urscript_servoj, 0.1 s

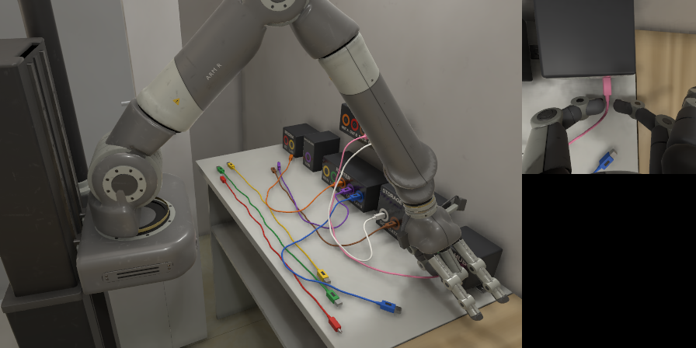R joints 3 37 -9 109 -5 15 72, 663 -141 38, 35 -16 -92, 8 -98 20, 13, tips 0 -19 157, 30 126 156, 0 17 160, -30 125 156. Torso joints 703. Camera 123 -699 648, 22 85 -47, 97 -25 0
servoj([0.0523, 0.6426, -0.1639, 1.9062, -0.0923, 0.2546, 1.2559])
rq_move(234)
set_thumb([0.000, -0.019, 0.157])
set_index([0.030, 0.126, 0.156])
set_middle([0.000, 0.017, 0.160])
set_ring([-0.030, 0.125, 0.156])
set_torso([0.703])

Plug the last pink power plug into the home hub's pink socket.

servoj([-0.0451, 0.6493, -0.2556, 1.9196, -0.1008, 0.2319, 1.3209])
set_index([0.030, 0.125, 0.157])
set_ring([-0.030, 0.126, 0.156])
